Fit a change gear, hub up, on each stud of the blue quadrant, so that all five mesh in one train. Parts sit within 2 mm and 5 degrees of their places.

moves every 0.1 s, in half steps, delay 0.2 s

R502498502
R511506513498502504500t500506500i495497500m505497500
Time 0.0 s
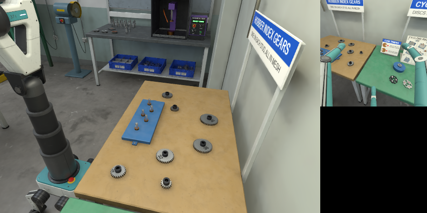C533 R390583318592537510493542410175t500404700i583548700m417548700e269590374

R527520527495504509500t500512500i490494500m510494500
R543532540493504513500t500512500i490494500m510494500
R549536545494504515500t500511500i491495500m509495500
R549538547494504517500t500511500i490495500m510495500e505500489
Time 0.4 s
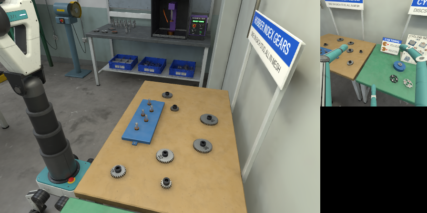C533 R392586320591540508490541409160t500414700i575543700m425543700e268589375

R549538547494506517500t500511500i491495500m509495500e517514490
R549536547494506517500t500511500i491495500m509495500e518512484
R549536547494504517500t500511500i491494500m509494500
R549536545494504519500t500511500i491494500m509494500
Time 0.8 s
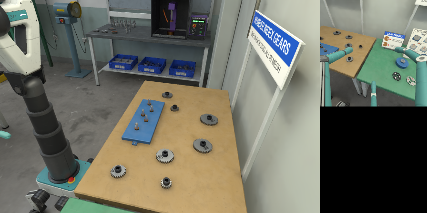C533 R401594328587549504484536408132t500429700i563537700m437537700e269589374

R549538545496504519500t500511500i490494500m510494500
R549538545496504519500t500511500i490495500m510495500
R549538545496504519500t500511500i490495500m510495500
R549536547496504521500t500512500i490494500m510494500
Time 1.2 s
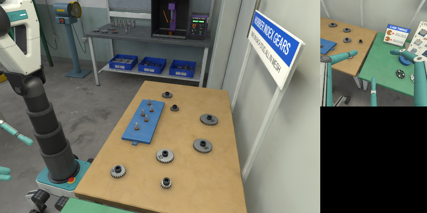C533 R409601336581558500478531408102t500444700i551529700m449529700e271588368

R549536547498504520500t500512500i490494500m510494500
R551538547498502520500t500512500i490494500m510494500
R551538547498502520500t500511500i489494500m511494500
R549538545498502522500t500506500i495497500m505497500
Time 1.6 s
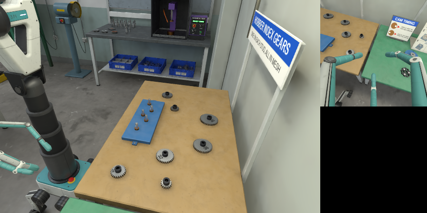C533 R417609343574567497472526408072t500460700i538522700m462522700e277585356

R549536545498504522500t500503500i495497500m505497500
R549536545498504522500t500504499i496497499m504497499
R551538547500502522500t500509498i490494498m510494498
R549538545501502524500t500499500i499500500m501500500
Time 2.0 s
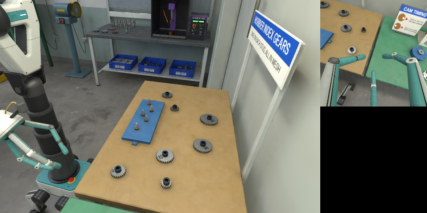C533 R426617351564576495467521408053t500468700i529517700m471517700e292581341

R547538543501502524500t500496501e615488451
R547536543501502524500
R547538545503502524500e612544498
R549538547503502524500
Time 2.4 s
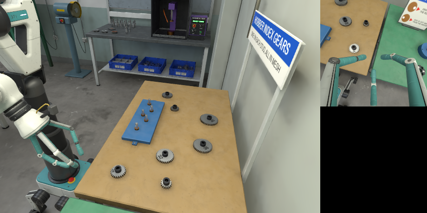C533 R434625358552585493463516409049t500469700i526516699m474516699e313575328

R549538547503502524500
R549538547503502524500
R549538545503500524500
R549540545503500526500
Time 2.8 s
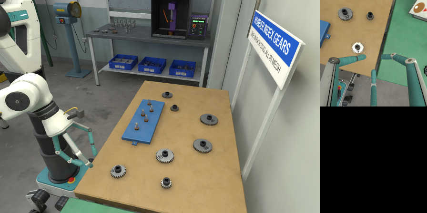C533 R442633365539592494459511409050t500469700i527516700m473516700e334586330

R547540545503500526500
R547542543503502526500
R545544543505502524500e588502528
R545546539505502524500e583490523
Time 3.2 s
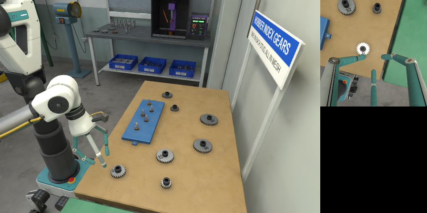C533 R450641373524597496457506410050t500468700i527516700m473516700e354595338

R542546536505502524500e577488524
R538546532504502522500e569490523
R529544527504502518500e555492520
R522544520501500512500
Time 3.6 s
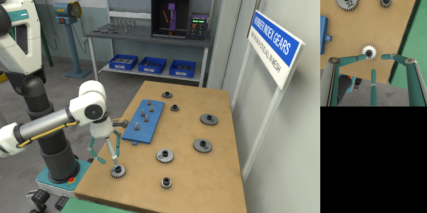C533 R457650380508600498455502410050t500468700i527516700m473516700e370595343

R514542515503500508500
R507534511
hold
hold
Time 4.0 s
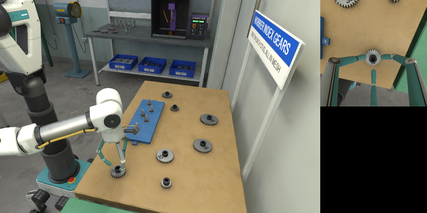C533 R460658383500600500455500411050t500468700i527516700m473516700e378595347

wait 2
R500498502
R498500502t500503500i498498500m502498500
R494514501498500500500t500506500i496497500m504497500
R490528501i496497500m504497500
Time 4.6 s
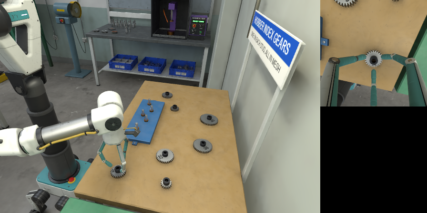C533 R460659384500600500455500411050t500468700i527516700m473516700e379595348

R490534499t500506500i496498500m504498500
R494530501t500506500i496498500m504498500
Rt500506500i496498500m504498500
R498508502t500506500i496498500m504498500
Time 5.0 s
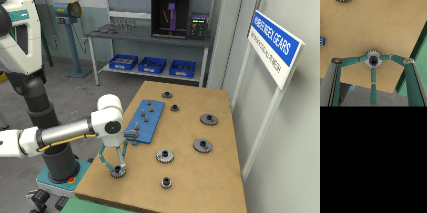C533 R459664383500600500455500411038t500475700i522513699m478513699e377596349

R498500502t500501500i496498500m504498500
Ri496498500m504498500
Ri496497500m504497500
Rt500505498i495497498m505497498
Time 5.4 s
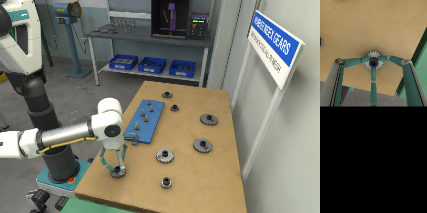C533 R459666383500600500455500411027t500481700i517510699m482510700e377597349

Rt500513496i486492495m514492495
Rt500519493i478488490m522488490
Rt500520493i476486489m524487489
Rm524486490
Rt500518494
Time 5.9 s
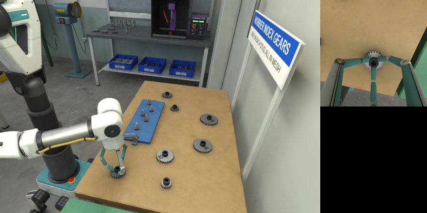C533 R459666383500600500455500411022t500483699i515509699m484509699e377597349

R498494502
R498478502
R498458502500500498500
R498432502496500486500
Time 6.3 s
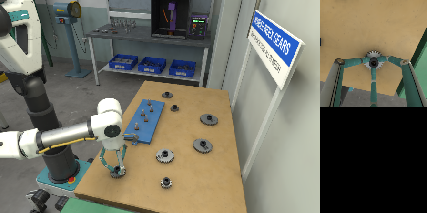C533 R459666383500600500455500411022t500483698i515509699m485509699e377597349

R494414505494500479500e473486471
R494402505496500484500
R496402504500500496500e511466477
R499412506500500496500i476487490m523487490e517456472
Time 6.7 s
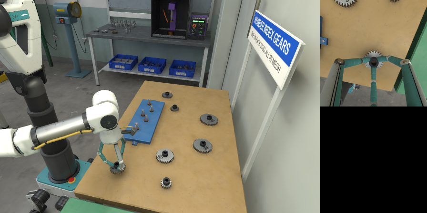C533 R459657383506600498455501411021t500484698i515509699m485509699e375595346

R497428508497500488500e501462470
R491456511496500478500
R489478511495500474500
R493494509496500482500
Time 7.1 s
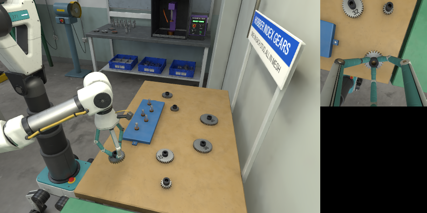C533 R459642384512599497455502411021t500484698i515509699m485509699e376589341

hold
R500496504
hold
hold
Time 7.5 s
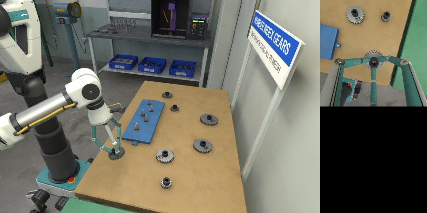C533 R459639385523597494456506411021t500484698i515509699m485509699e371588338

hold
Ri476487490m524488490
R496494504
R497494506500500498500
hold
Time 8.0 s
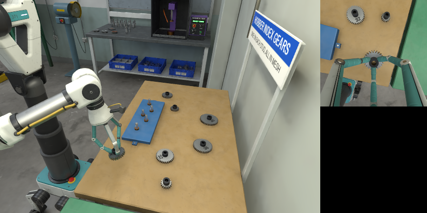C533 R459639385523597495456505411021t500484698i515509699m485509699e372588339

hold
hold
hold
B501501506
B501503516
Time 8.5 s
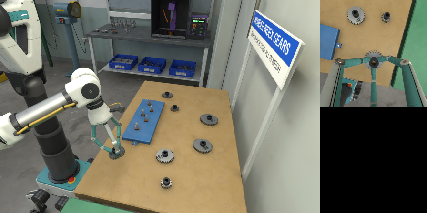C533 R459639385524597495456506411021t500484698i515509699m485509699e371588338

B502504527
Rt500517495i475488490m524487490 B503506538
B505508548
B505510557
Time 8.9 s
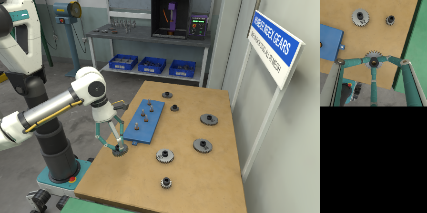C533 R463639391524597496460506409021t500484698i515509699m485509699e377588341

B506510564
B506511570
B506512575
B506513578
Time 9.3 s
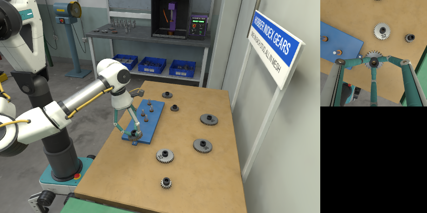C533 R476639415524597500475506403021t500484699i515510699m485509699e400589351

B506513579
B507513578
B507512575
Ri475487489m524488490 B506511571
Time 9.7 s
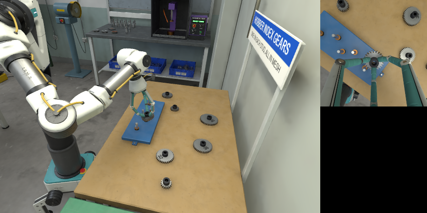C533 R487639451524597505498506400021t500484699i515510699m485509699e428588371

B505511566
R496494498 B505510558
B504508550
B503506540
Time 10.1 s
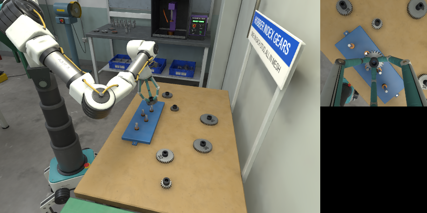C533 R489639486522597510520506402021t500484699i515510699m485510699e449588395

B503505530
B502503519
hold
hold
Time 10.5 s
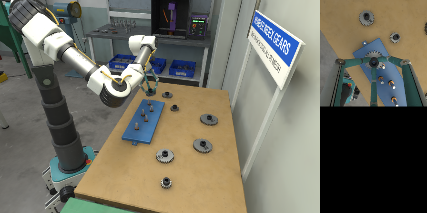C533 R487639507521597513532506406021t500484699i515510699m485510699e459588411

hold
hold
Rt500516495m525489490
hold
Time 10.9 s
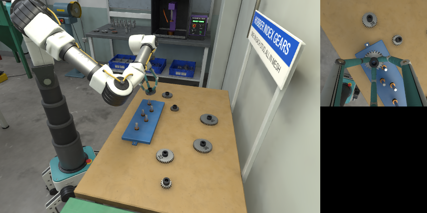C533 R487639508520597513533506406021t500484699i515510699m485510699e460588413

hold
hold
hold
R496494504497504506500
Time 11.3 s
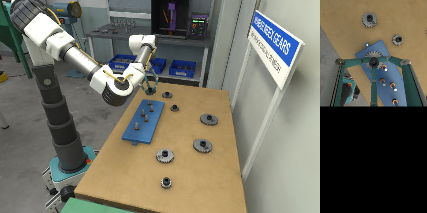C533 R487639508520597513534506406021t500484699i515510699m485510699e460588413

R495496507491506513500
R495504511488508517500
R497516508486510520500
R497536506484508522500
R498548504484506522500e514492535
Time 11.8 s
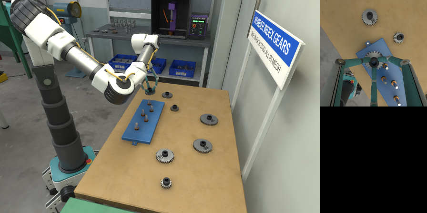C533 R486640509514599509530504405021t500484699i515510699m485510699e461589417

R500538504i475488490m525488490e512488521
R500516502e509488507
hold
R496496498500500500500
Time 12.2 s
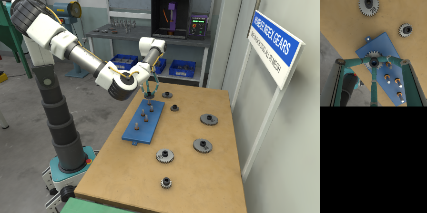C533 R486647509502600499526499403021t500484699i515510699m485510699e463588424

hold
hold
R496504500
R496512500
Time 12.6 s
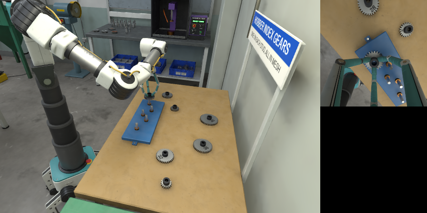C533 R486648509501600499526499403021t500485699i515510699m486510699e463588424

R498518500500500502500
R498520502
R498520500
R496522500
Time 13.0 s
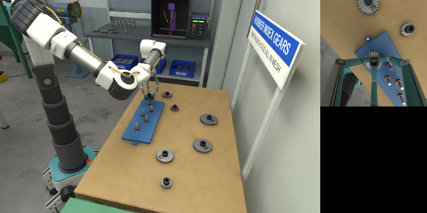C533 R486650509501600499526499403021t500485699i515510699m486510699e462588424

R498520500
R498520500t500515495i474489489m525487489
R498520500
R496520500
